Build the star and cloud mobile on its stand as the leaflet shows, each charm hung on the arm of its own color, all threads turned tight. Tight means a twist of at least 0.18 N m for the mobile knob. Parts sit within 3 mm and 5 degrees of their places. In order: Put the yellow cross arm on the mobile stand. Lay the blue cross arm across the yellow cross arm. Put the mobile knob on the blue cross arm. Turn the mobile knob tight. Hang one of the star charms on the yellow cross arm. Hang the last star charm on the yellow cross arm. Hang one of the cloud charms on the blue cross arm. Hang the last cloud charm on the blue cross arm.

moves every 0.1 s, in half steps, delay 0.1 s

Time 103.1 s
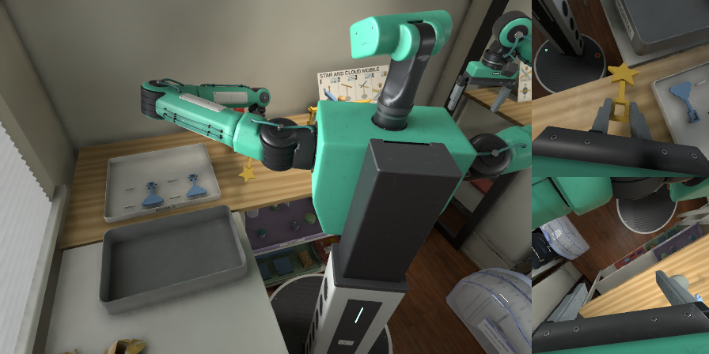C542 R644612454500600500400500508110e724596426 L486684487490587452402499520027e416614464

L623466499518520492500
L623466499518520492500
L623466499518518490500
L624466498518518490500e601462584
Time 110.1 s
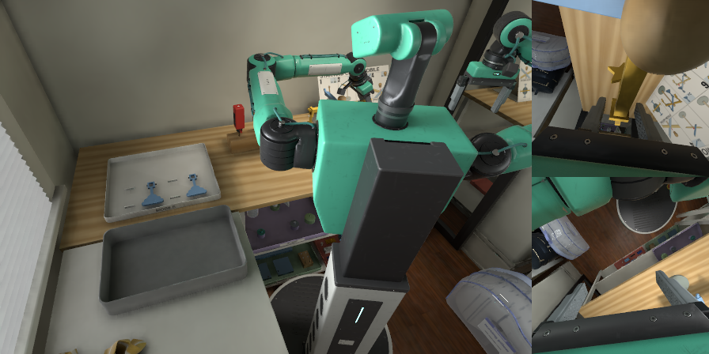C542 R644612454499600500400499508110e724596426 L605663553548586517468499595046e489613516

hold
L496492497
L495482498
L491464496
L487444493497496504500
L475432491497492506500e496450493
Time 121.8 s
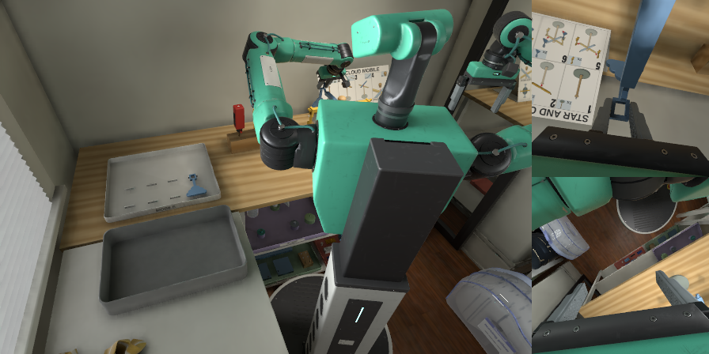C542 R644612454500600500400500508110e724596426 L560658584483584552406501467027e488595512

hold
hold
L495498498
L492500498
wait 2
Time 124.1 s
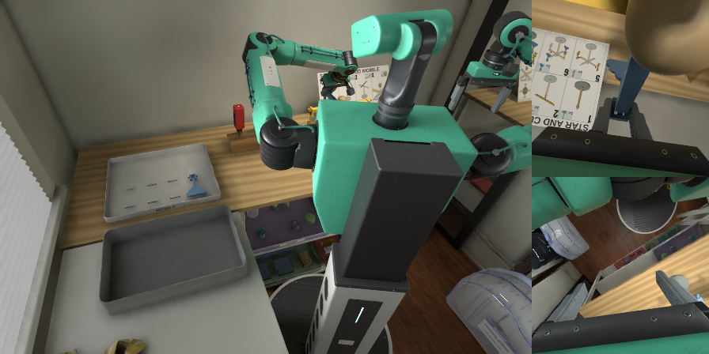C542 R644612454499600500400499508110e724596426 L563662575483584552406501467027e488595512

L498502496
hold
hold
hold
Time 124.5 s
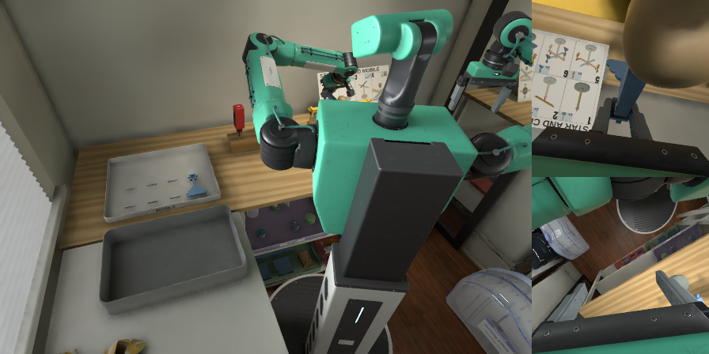C542 R644612454499600500400499508110e724596426 L564663574483584552406501467027e488596513

L499498498502500499519
hold
hold
L496498497
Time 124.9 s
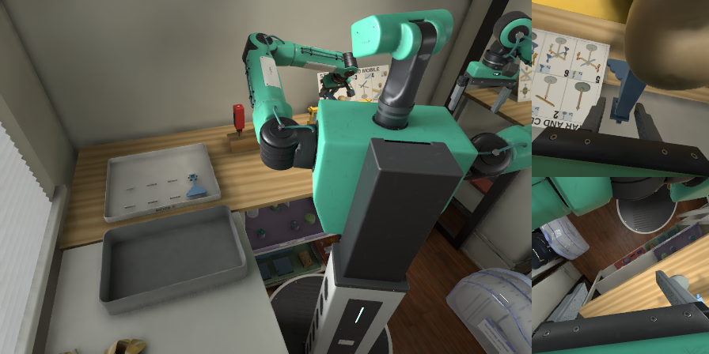C542 R644612454499600500400499508110e724596426 L564663574483584552406502467046e488596513

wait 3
L499496498
L498490496
L499482494e504490498
L496470489497500499500e499480494
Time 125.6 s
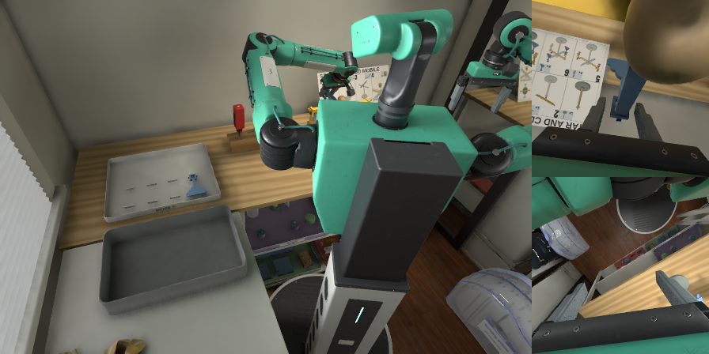C542 R644612454499600500400499508110e724596426 L564662574483584552406502467046e488595512

L489456481495500498500
L474448473489500497500
L453450464483500494500
L427462458477500492500
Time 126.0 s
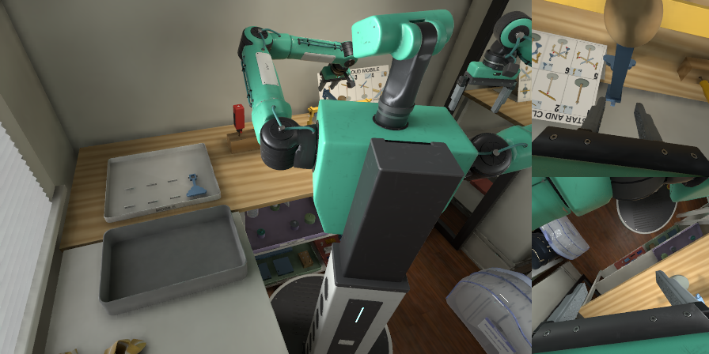C542 R645612454499600500400499508110e724596426 L560653570485587547406501467046e484590510

L403480453472500490500e406500470
L390496449469500490500e395510462
L386504446469500490500e395520458
L386512442469500490500e396528452
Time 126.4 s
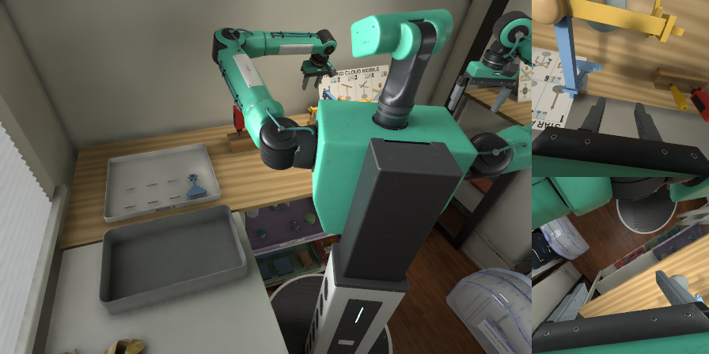C542 R644612454499600500400499508110e724596426 L539649559492595529405502467046e464590503

L395520434469502490500e406530449
L404532425469502490500
L410542415467500491500
L416548409467500491500
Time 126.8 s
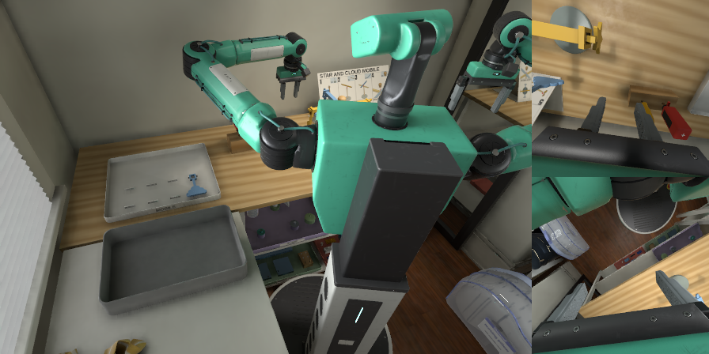C542 R644612454499600500400499509110e724596426 L517655545500600507405502468046e442596491

L421552406467500491500
L423552405469500490500e438538436
L421554406469500490500
L419554410467500491500
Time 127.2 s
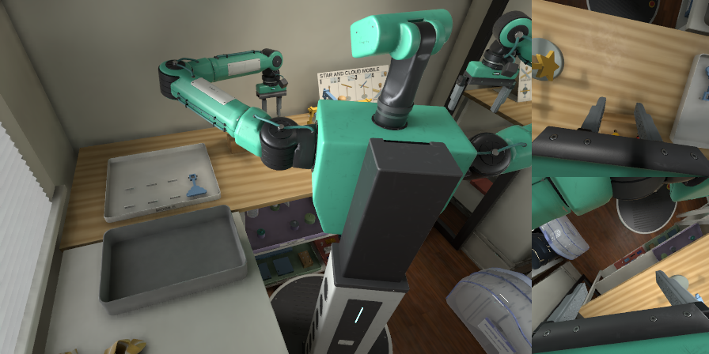C542 R644612454499600500400499508110e724596426 L500666525507598484405502468046e426606477

L415556416467500491500
L410556428470500491500
L405554438470500491500
L401552452467500491500
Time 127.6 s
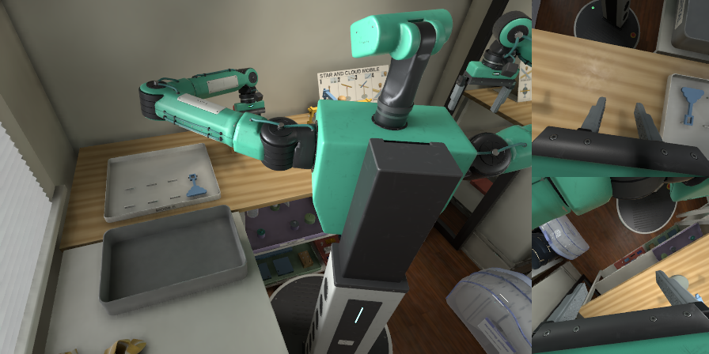C542 R644612454500600500400500508110e724596426 L481678509514591462405501468046e414615461

L396554464467500491500e486516467
L393554475470502491500
L390550483470502491500
L390550487470500491500
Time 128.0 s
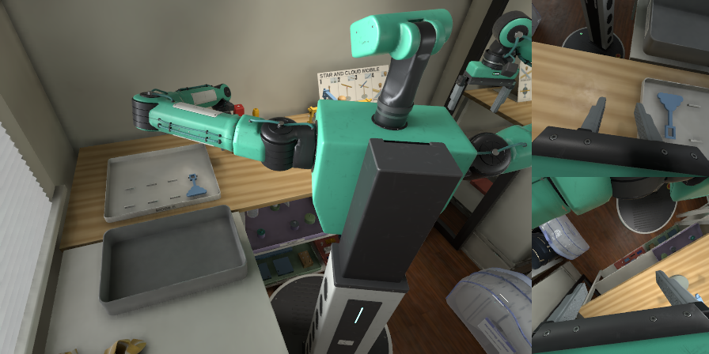C542 R644612454500600500400500509110e724596426 L458690502521578442405501468046e410619452

L389550493470500491500
L393552493473502492500e519518547
L400554493474502494500
L413552491477502495500
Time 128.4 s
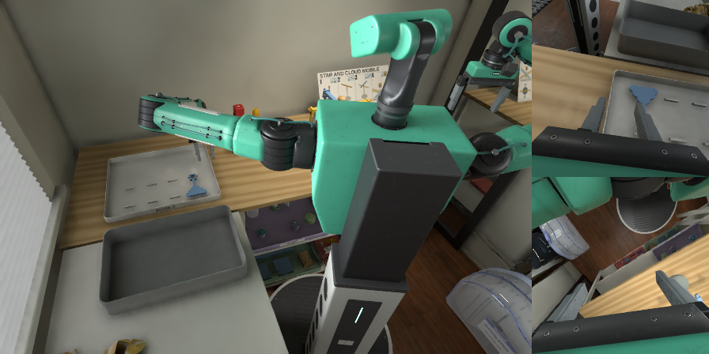C542 R644612454500600500400500508110e724596426 L434702500526562426405502468046e412624457

L432548489484502495500
L454538491490502499500
L474526494
L488514495498502501500
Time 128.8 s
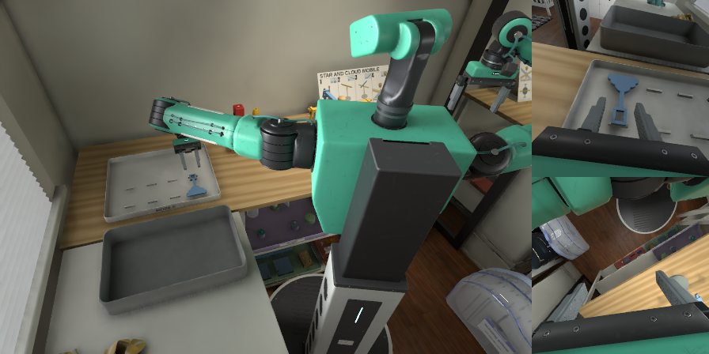C542 R644612454500600500400500508110e724596426 L420712498528551419405501468046e417630466

hold
hold
hold
hold
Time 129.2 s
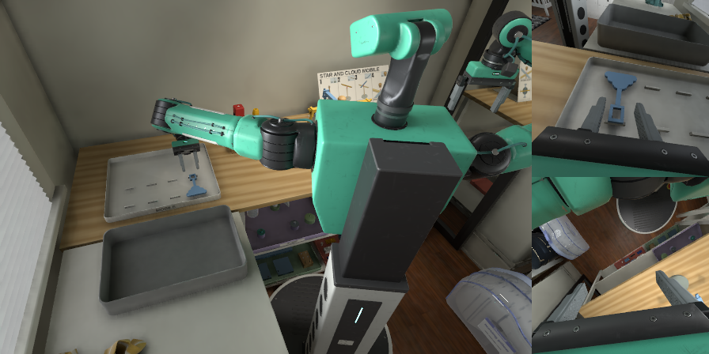C542 R644612454500600500400500508110e724596426 L419713498528551418405501468046e418632467

hold
L504498500
hold
hold
hold
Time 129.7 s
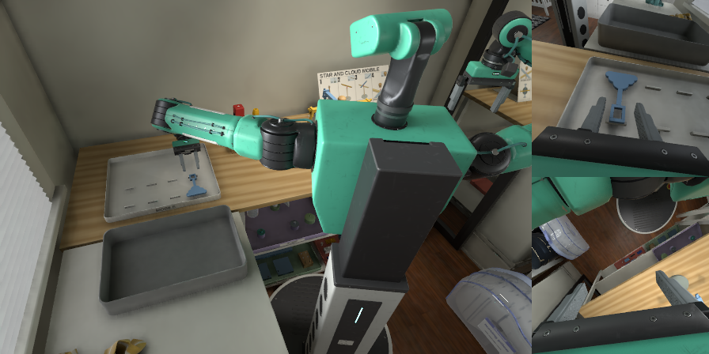C542 R644612454500600500400500508110e724596426 L420713499528551419405501468046e418632467

L501502497
L502508495
L502518492
L504526491
L506530490
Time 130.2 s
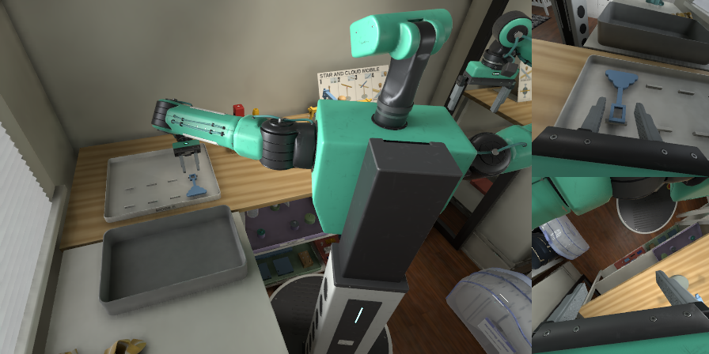C542 R644612454500600500400500508110e724596426 L420715498528551419405501468046e418633468

L506528490e508510511
L504520491
L503512496
L501504497
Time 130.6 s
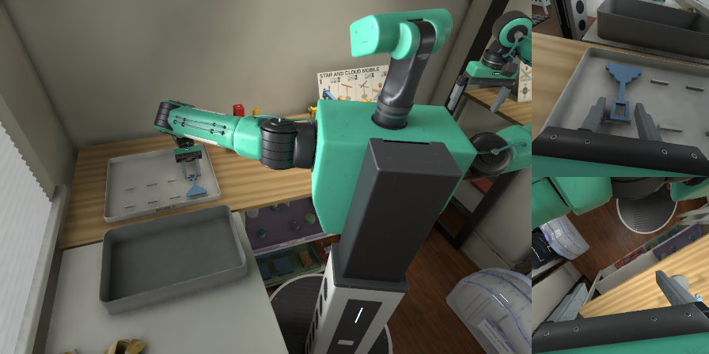C542 R644612454500600500400500508110e724596426 L421722496528551418405501468046e420635469

hold
hold
L501498497501498502460
L501498497501498502460
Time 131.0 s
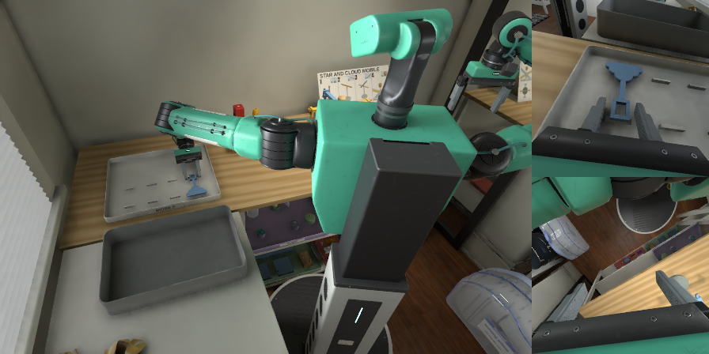C542 R644612454500600500400500508110e724596426 L421723496528551419405501468046e420636469

L502498499500500500460
L502498499500500500473
hold
hold
L501492497
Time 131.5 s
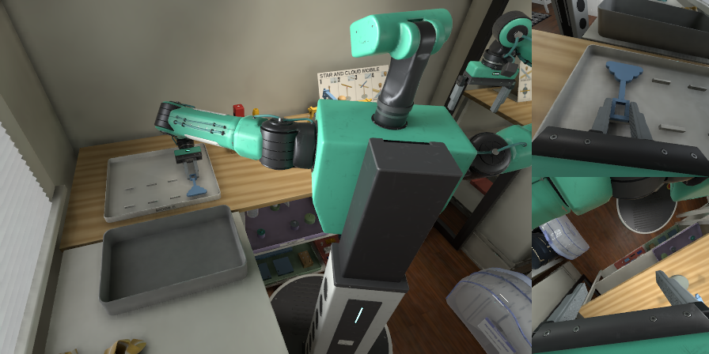C542 R644612454500600500400500508110e724596426 L421723496528551419405500468027e420636469

L501482497
L505466497
L514452497504502500500
L528440496511500503500
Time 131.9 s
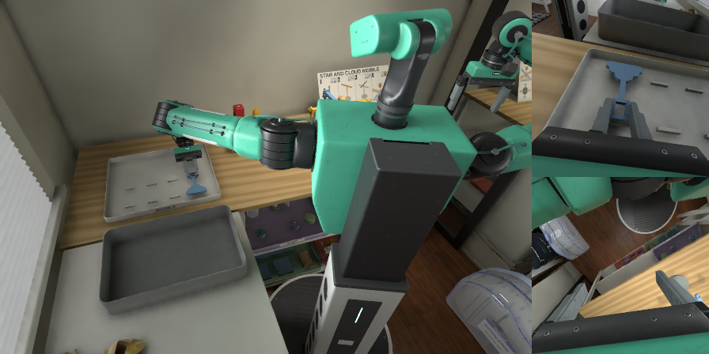C542 R644612454500600500400500508110e724596426 L421719496528551419405500468027e418634467

L548434496516500505500
L572438495520500507500
L594448492524500507500
L607456491527498508500
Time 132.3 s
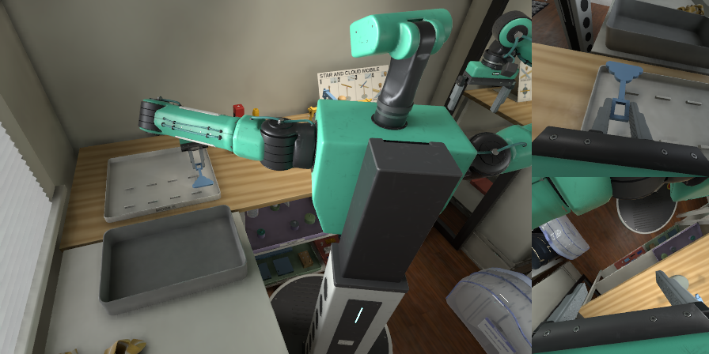C542 R644612454500600500400500509110e724596426 L431706495525562426405500469027e412625455

L613462493530498509500e485482465
L616462495530498509500
L618462495530498509500
L615462494530498509500
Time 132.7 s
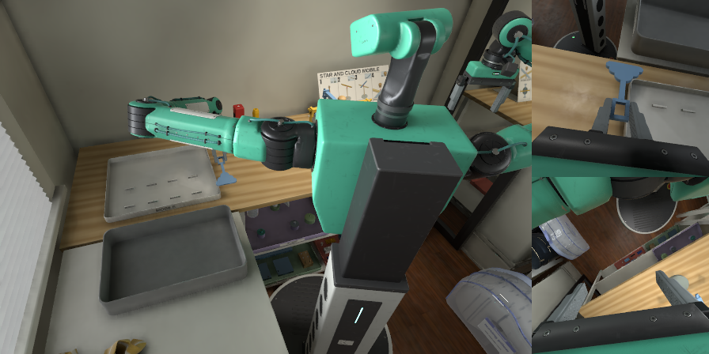C542 R644612454500600500400500509110e724596426 L456697494520579442405500468027e408622446

L615462494530500509500
Re500502500 L618462495530500509500e512484534
L619460496530498509500e519476551
L617458497530498509500
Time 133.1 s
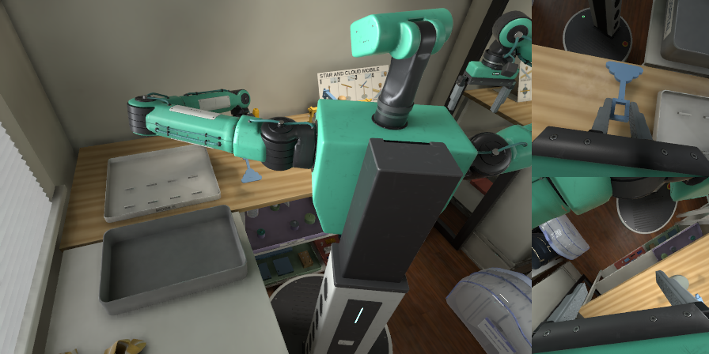C542 R644612454500600500400500509110e724596426 L481689493514591461405501468027e409619449

L616460495530500509500
L618460495530500509500
L618458495530500509500
L616458495530500509500e589446616
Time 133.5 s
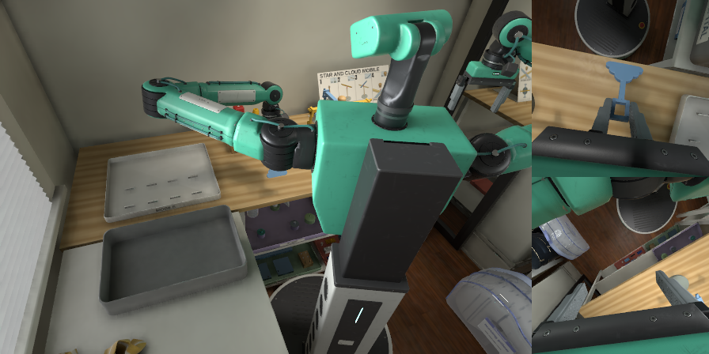C542 R644612454500600500400500508110e724596426 L506680492506598483405501467027e417613466

L617458497531500510500
L618456495531500510500
L620456494530500509500
L618456495530500509500e664430586
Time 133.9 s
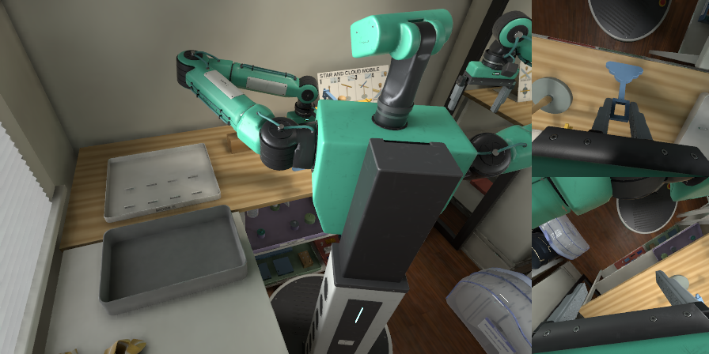C542 R644612454500600500400500509110e724596426 L531671491498600506405500467027e441601492

L616458495530500509500e670428564
L615460501530500509500e674438543
L614466508530500509500e669446526
L611476519527500508500
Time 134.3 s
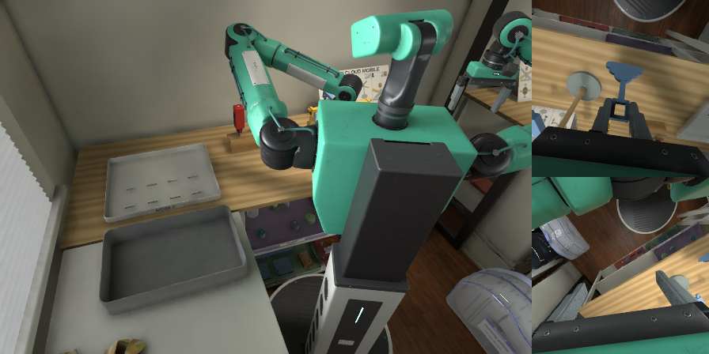C542 R644612454500600500400500508110e724596426 L557662491491595528406500467027e478585507

L606484531524500507500
L590492535519500506500
L572494536515500503500
L550496529
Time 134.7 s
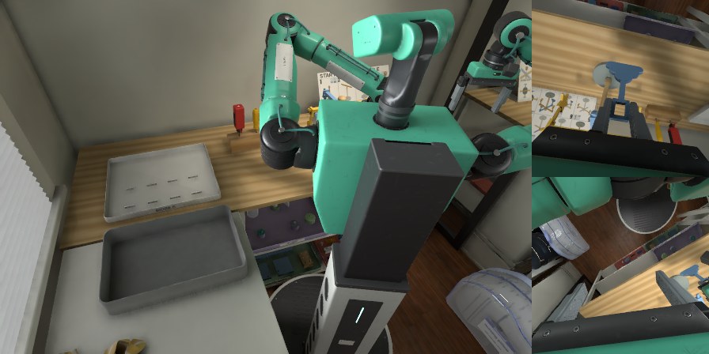C542 R645612454500600500400500508110e724596426 L580658497484588545406500467027e508579508

L528498521
L512500514502502499500
hold
L499498498
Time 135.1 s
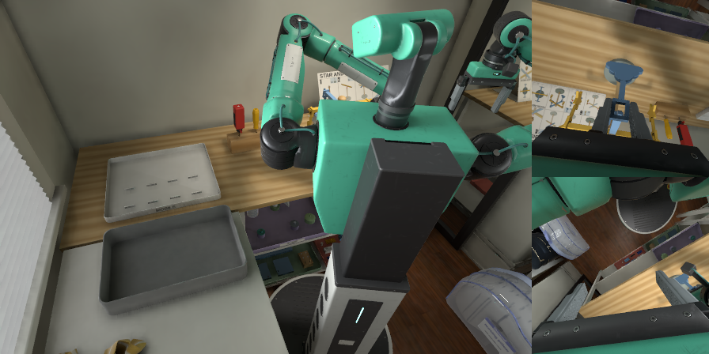C542 R644612454500600500400500508110e724595426 L589658502484586548406501467027e515580508

hold
hold
hold
hold
L495500498
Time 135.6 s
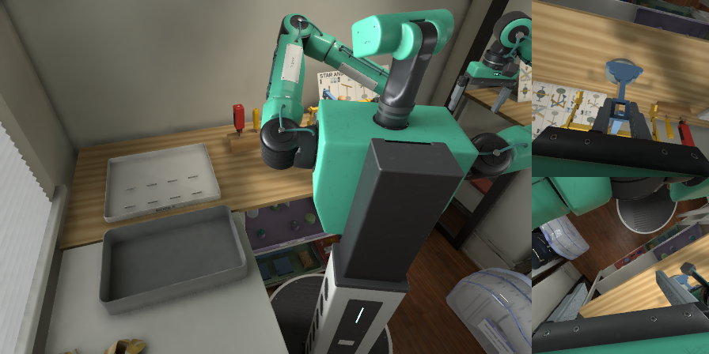C542 R644612454499600500400499509110e724596426 L589658502485586548405501467027e516580508

hold
L495498498
L496498497
hold
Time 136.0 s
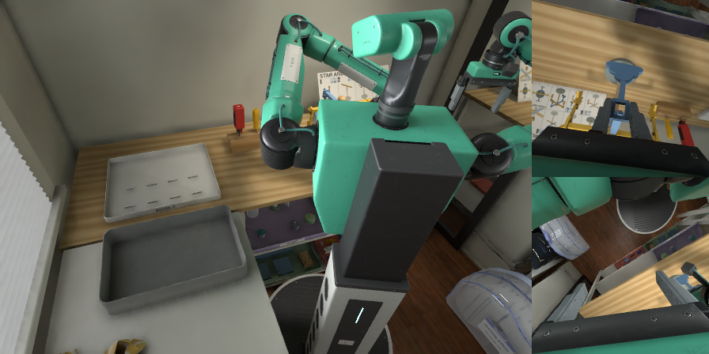C542 R644612454499600500400499508110e724596426 L588658502485586548405501467027e515580508

hold
L496498500
L493500504
L490502508
L490502510
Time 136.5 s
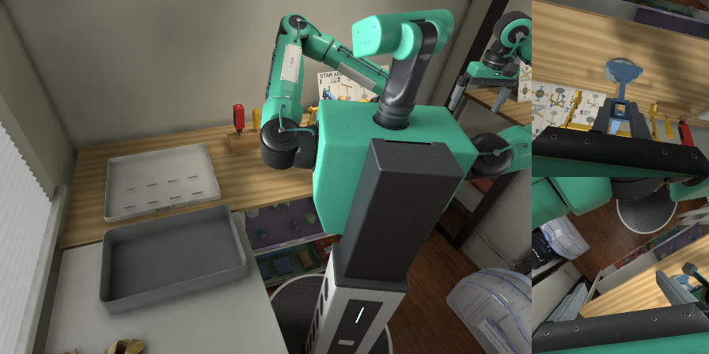C542 R644612454499600500400499508110e724596426 L588659503485586548405501467027e514580508

L490502510
L490504510
L489504513e489500501
L490504515
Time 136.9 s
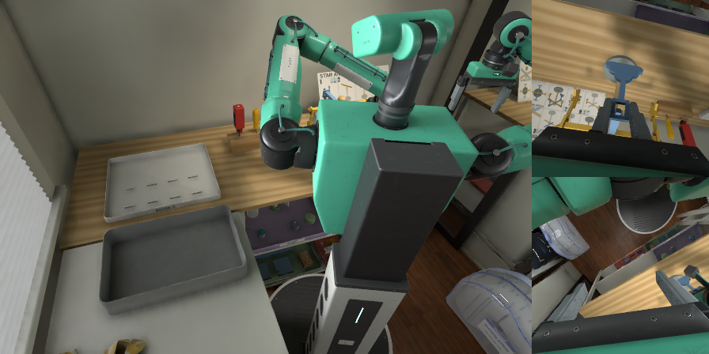C542 R644612454499600500400499508110e724596426 L586660505485586548405501468027e512581509

L491504516500498500500
L491504516
L492504514
L492506511
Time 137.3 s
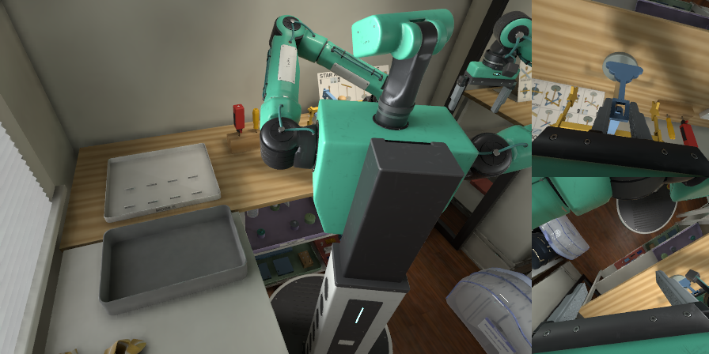C542 R644612454499600500400499508110e724596426 L584661509484586548406501467027e510582509

L495508507
L496508505
L496508502
hold
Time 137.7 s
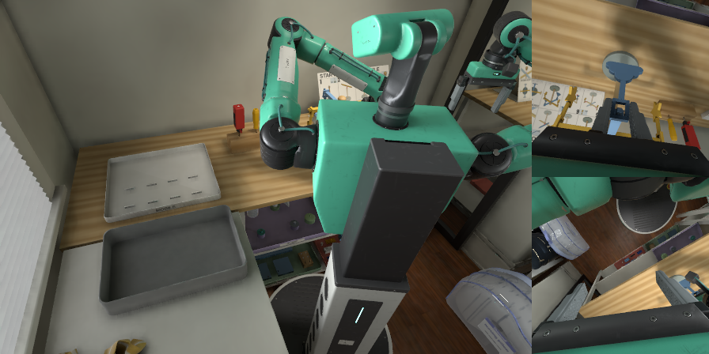C542 R644612454499600500400499508110e724596426 L584663511484586548406501467027e508583510

L497500499
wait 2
L499498498
L499500498
L499500498
hold
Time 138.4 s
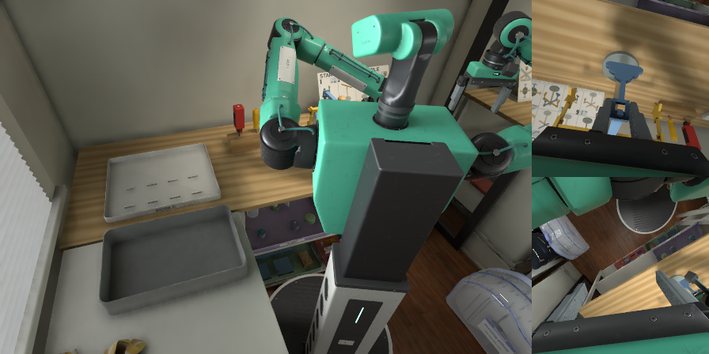C542 R644612454499600500400499508110e724596426 L584664512484586548406501467027e509584510

hold
L499498498500500500518
hold
hold
hold
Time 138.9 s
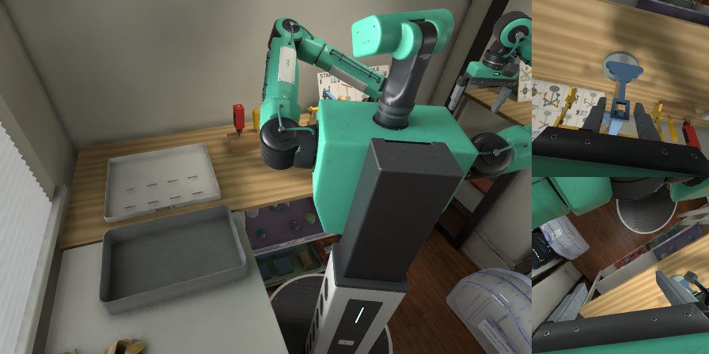C542 R644612454499600500400499508110e724596426 L584664512484586548406501467045e509584510

L496498497
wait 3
L498492496
L500484496
L499470494
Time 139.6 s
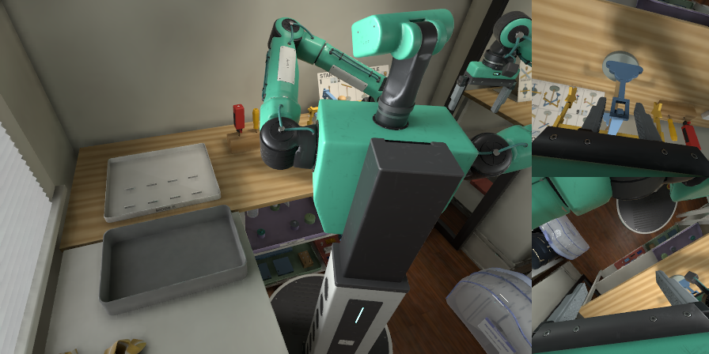C542 R644612454499600500400499508110e724596426 L584663511484586548406501467045e509583510

L499454489
L493440488499500498500e485468485
L482430487497500499500e472462481
L465432487495500498500
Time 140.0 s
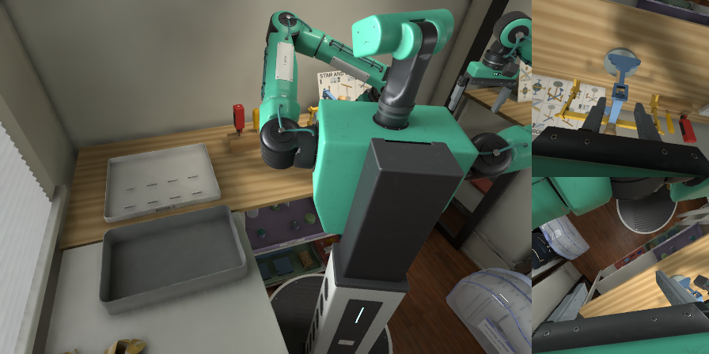C542 R645612454499600500400499508110e724596426 L583652510485587548406501467045e507578508

L446444489495500498500
L423460492492500498500
L404472496489500497500
L393484497489500497500
